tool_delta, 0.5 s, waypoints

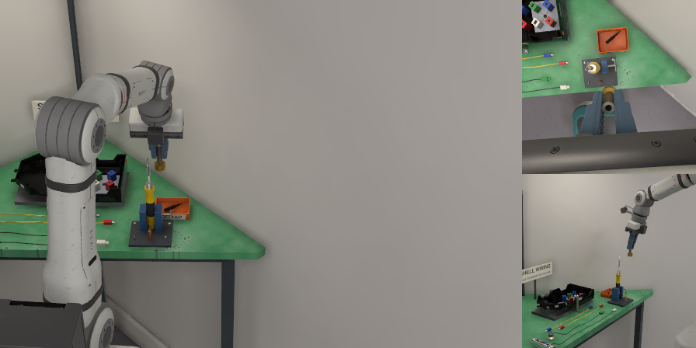R -184 1146 1527, 0 97 24, 100 0 1, 12. Camera 1409, 2 62 79, 100 -3 0

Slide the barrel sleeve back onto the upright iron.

R535468517500500502489
